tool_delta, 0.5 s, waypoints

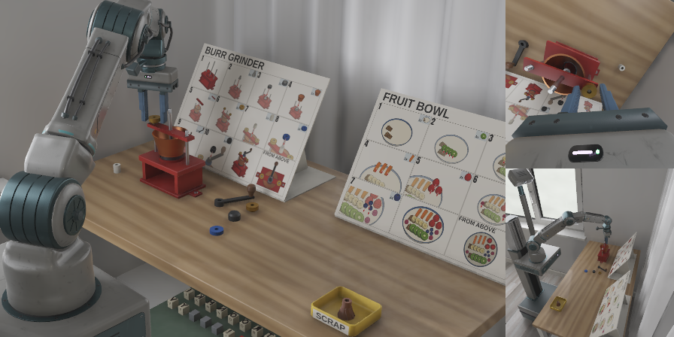R -230 698 1831, 0 100 0, -96 0 28, 37. Camera 858, 0 41 91, 100 -1 0

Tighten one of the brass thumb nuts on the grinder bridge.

R501500500500500370500
